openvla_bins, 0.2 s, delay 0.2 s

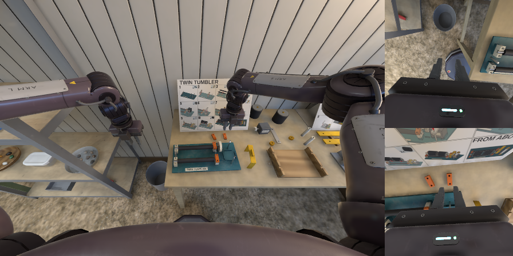R 191 -3 699, 0 65 76, 100 -3 2, 21. L -259 63 583, 0 64 77, 100 -3 3, 30. Base. Head 0 50. Camera 625, 0 -64 -77

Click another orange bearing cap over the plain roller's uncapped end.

128 134 135 128 128 128 48 128 128 128 128 128 128 70 128 128 128 128 128
